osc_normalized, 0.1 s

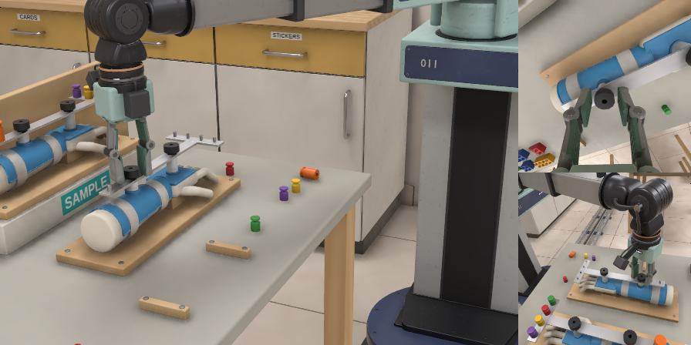R 784 -358 97, 0 0 -100, -90 44 0, 34. Camera 1678 291 516, -84 -41 -37, -43 90 -2

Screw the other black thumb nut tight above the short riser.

[0.000, 0.000, 0.000, 0.000, 0.000, 0.327, 0.28]
